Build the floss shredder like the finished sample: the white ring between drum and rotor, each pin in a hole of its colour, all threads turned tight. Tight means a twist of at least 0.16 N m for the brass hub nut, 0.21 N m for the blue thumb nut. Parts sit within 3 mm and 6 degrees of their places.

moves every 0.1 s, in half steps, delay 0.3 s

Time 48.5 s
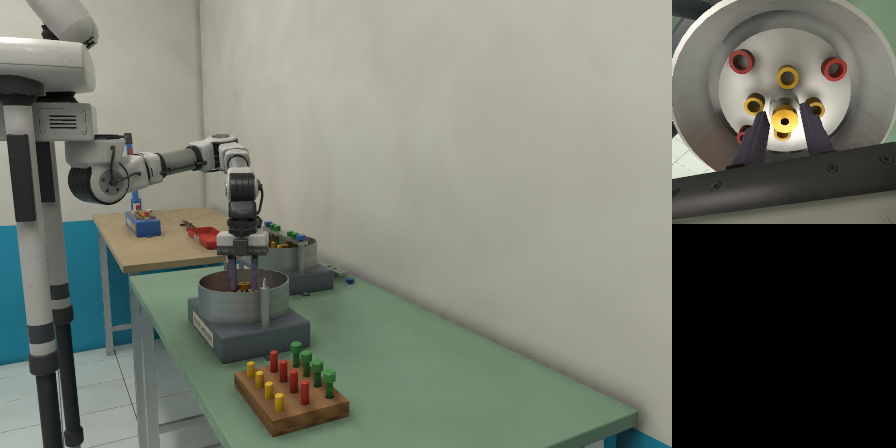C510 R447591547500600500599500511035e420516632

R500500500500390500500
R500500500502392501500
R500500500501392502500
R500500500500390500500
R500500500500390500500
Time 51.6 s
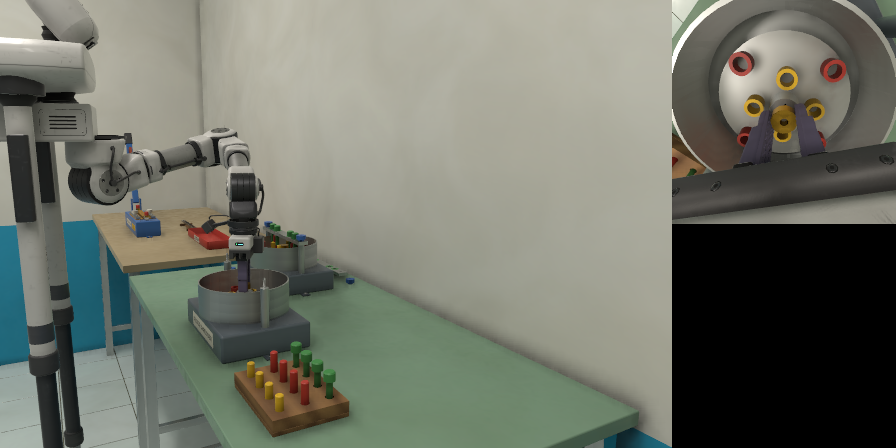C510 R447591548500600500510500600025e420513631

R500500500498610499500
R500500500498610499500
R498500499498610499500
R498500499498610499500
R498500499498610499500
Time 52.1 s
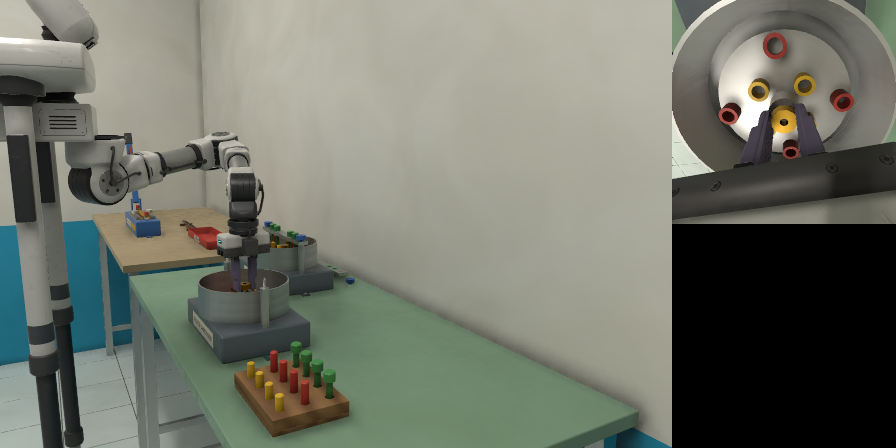C510 R447591548500600500588500547025e420515631

R498500499500610500500
R498500499500610500500
R498500499498610499500
R498500499498610499500
R498500499498610499500
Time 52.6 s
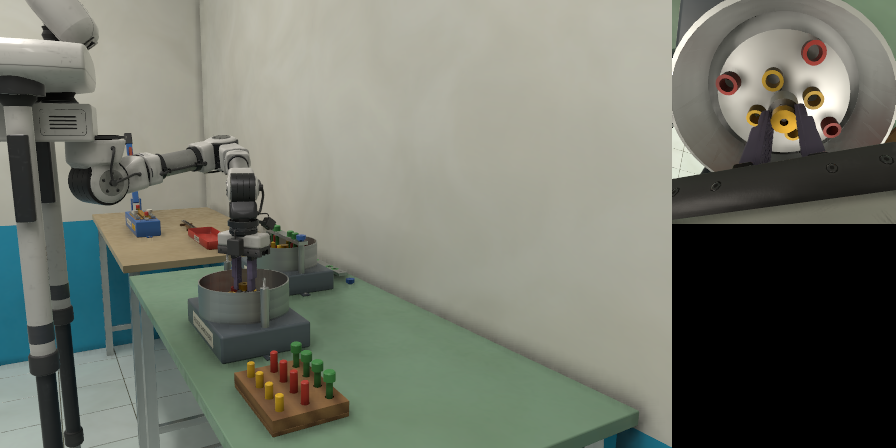C510 R447591548500600500588500452025e420517632

R498500499498610499500
R498500499498610499500
R498500499498610499500
R498500499498610499500
R498500499498610499500
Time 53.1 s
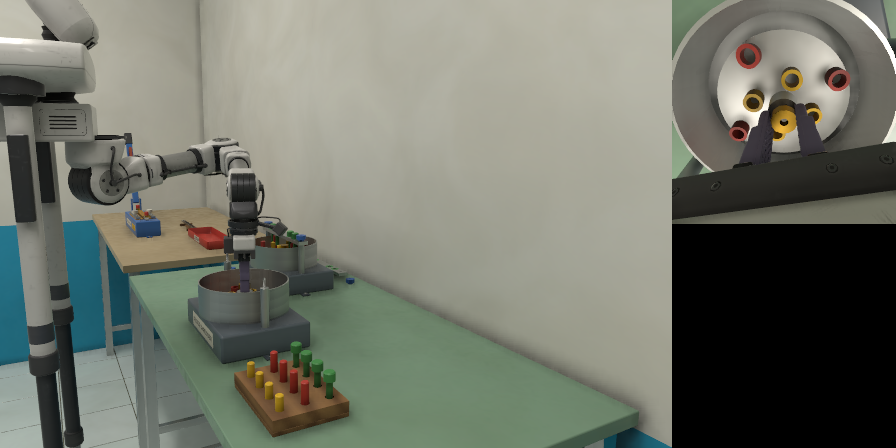C510 R447592548500600500509500400025e420519632

R498500499498610499500
R498500499498586499500
R498500499498544499500
hold
hold
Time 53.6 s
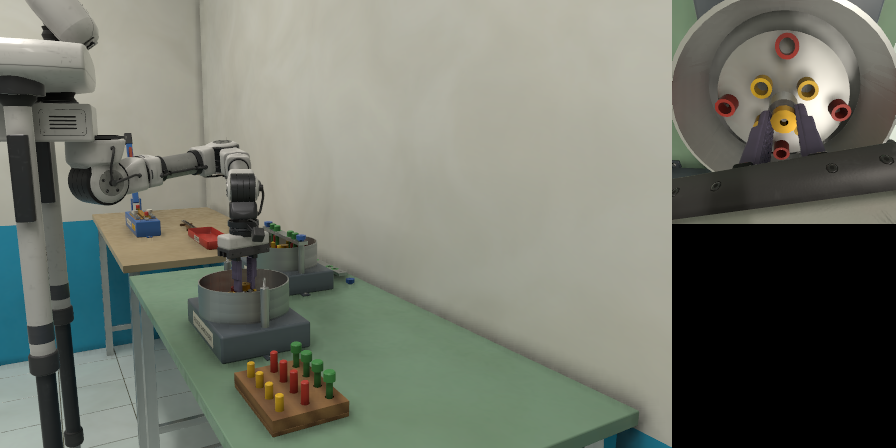C510 R447592547500600501422500438025e420521632

R498500499500500500510
hold
hold
hold
R500500500498492499500
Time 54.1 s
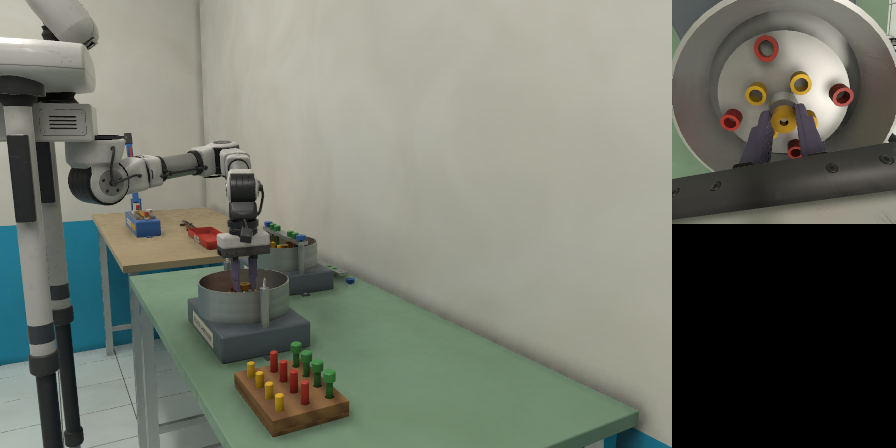C510 R447592547500600501411500455025e420521632

R500500500500456500500e499508504
R500500500499416502500
R500500500499396502500
R501500502500392500500
R500500500502390501500
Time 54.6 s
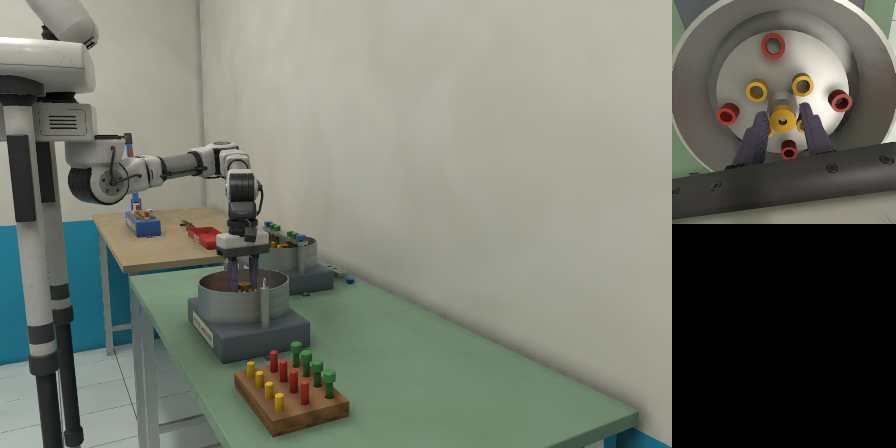C510 R447591547500600500422500437035e420522633

R500500500500390500500
R501500498500390500500
R500500500500390500500
R500500500499392502500
R500500500499392502500
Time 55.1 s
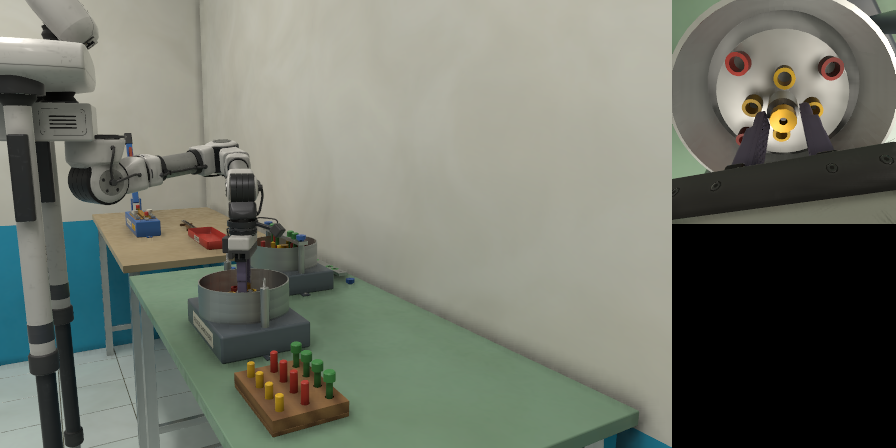C510 R447592547500600500508500400035e420520632

R502500501500390500500
R500500500500390500500e501500498
R500500500500392500500
R500500500500392500500
R500500500500390500500
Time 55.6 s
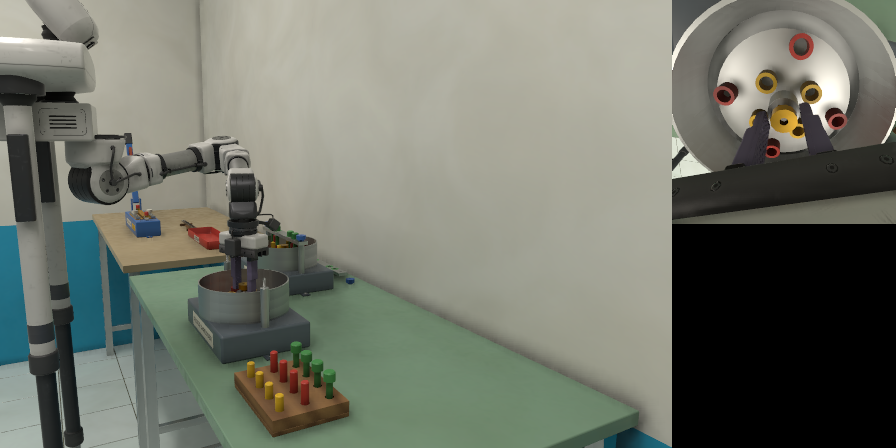C510 R447592547500600500588500452035e420518632

R500500500499390502500
R500500500499392502500
R500500500500392500500
R500500500500390500500
R500500500500390500500
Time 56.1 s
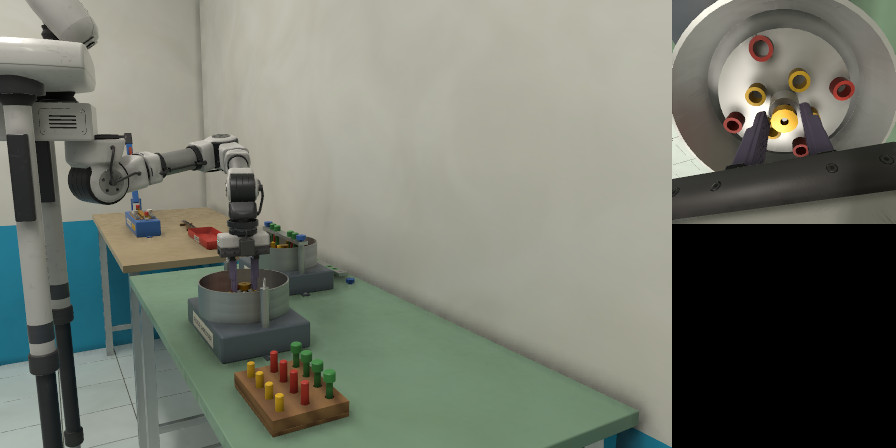C510 R447592547500600500589500546035e420516632

R500500500499390502500
R500500500499392502500e501496496
R500500500500392500500
R500500500502390501500
R500500500502390501500
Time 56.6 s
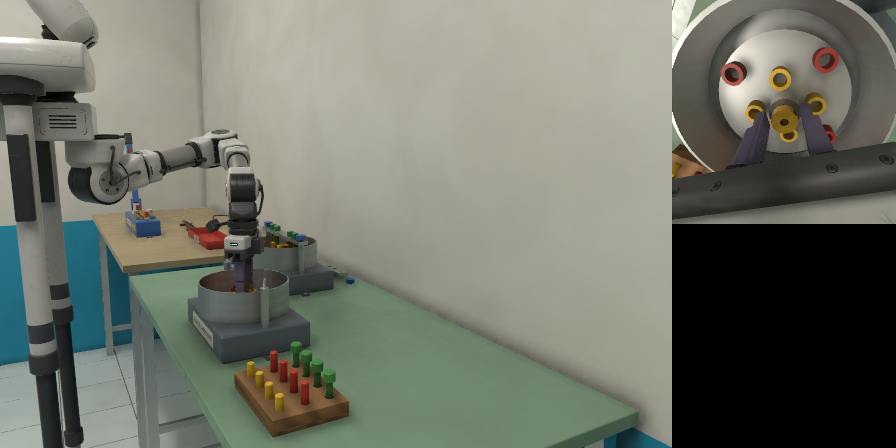C510 R447592547500600500511500599035e420513631

R500500500500390500500
R499500502500392500500
R499500502499398502500
R500500500499434502500
R500500500500474500500
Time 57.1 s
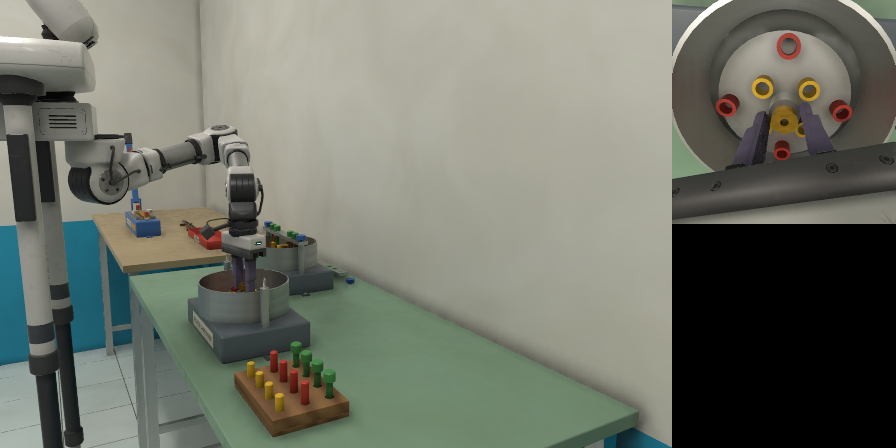C510 R447592547500600500423500564035e420511630

hold
R500498500500500500480
hold
hold
hold
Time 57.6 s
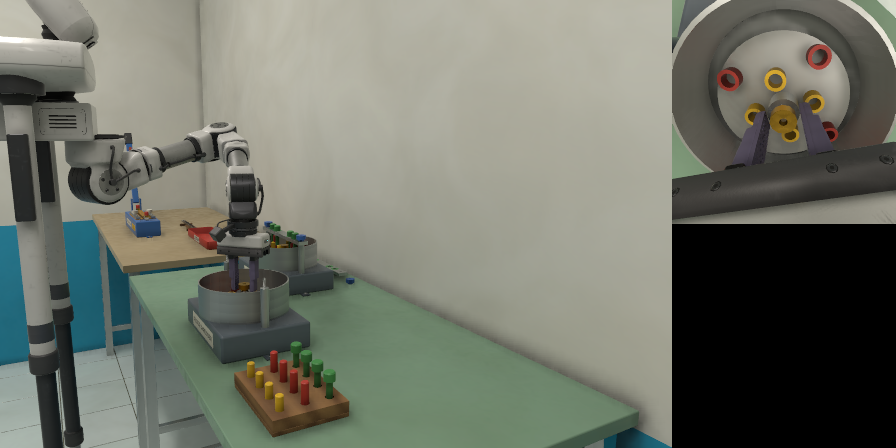C510 R447592548500600500405500530035e420509630

hold
hold
R500500500500508500500
R500502500500544500500
R500502500500584500500
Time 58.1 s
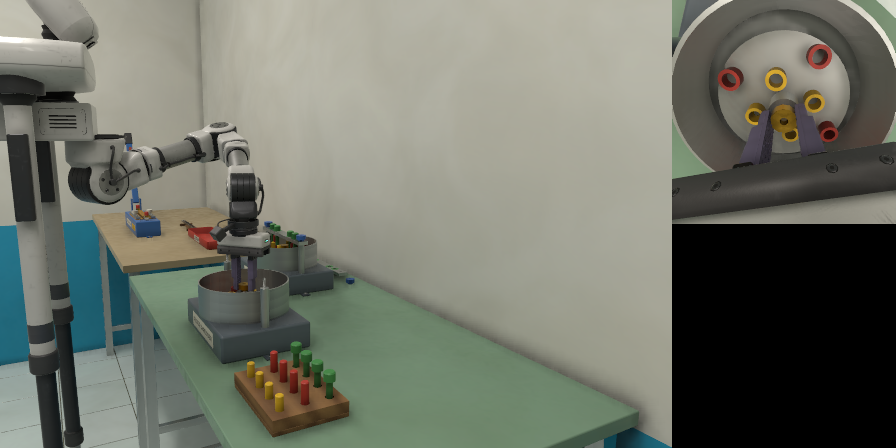C510 R447591547500600500405500530025e420509630

R500502500501606498500e501520504
R500502500501610498500
R500502500500608500500
R500502500498608499500
R500502500498610499500
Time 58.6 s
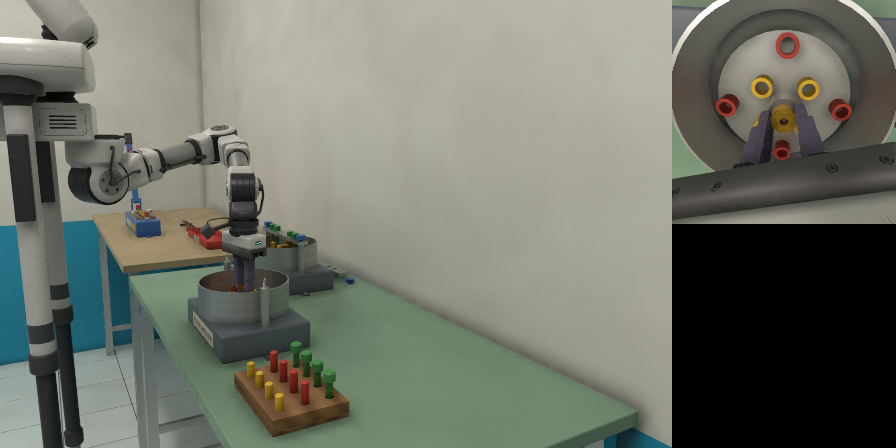C510 R447592548500600500438500579025e420511630

R500502500498610499500
R500502500498610499500
R500502500498610499500
R500502500498610499500
R500502500498608499500
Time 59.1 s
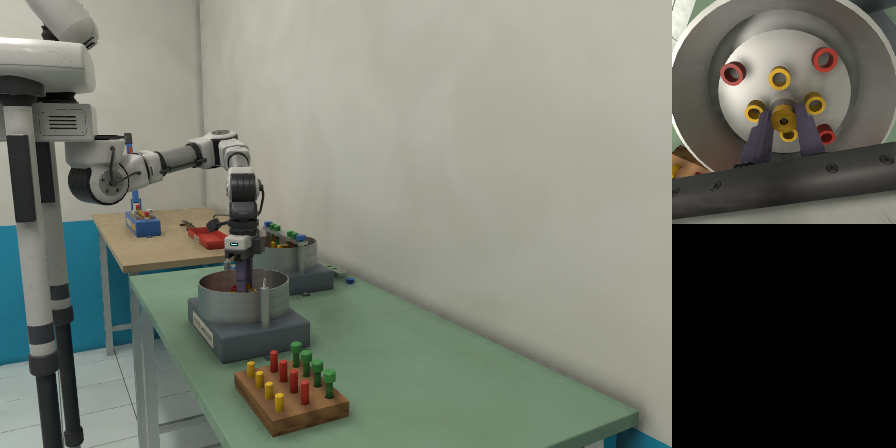C510 R447592548500600501531500595025e420514631

R500502500498608499500
R500502500498610499500
R500502500498610499500
R500502500498610499500
R500502500498608499500
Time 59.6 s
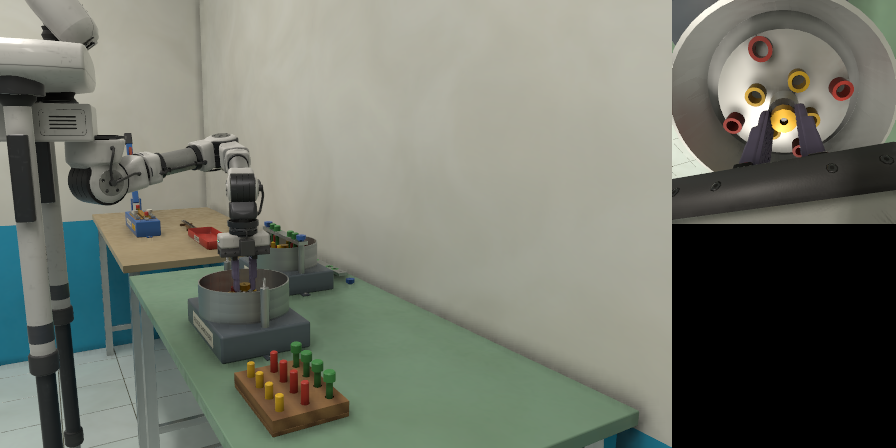C510 R447592548500600501596500527025e420516631

R500502500498608499500
R500502500500610500500
R500502500500610500500
R500502500498610499500
R500502500498610499500
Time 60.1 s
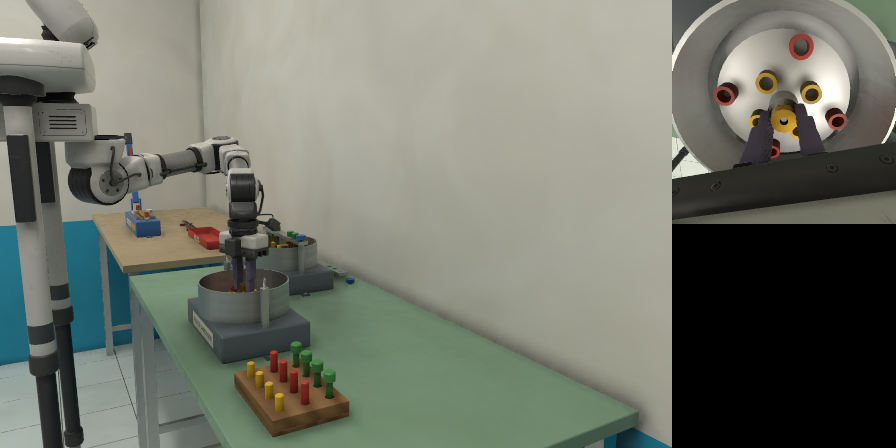C510 R447592548500600500576500435025e420518632

R500502500498610499500
R500502500498608499500
R500502500498608499500
R498502499498610499500
R498502499498610499500
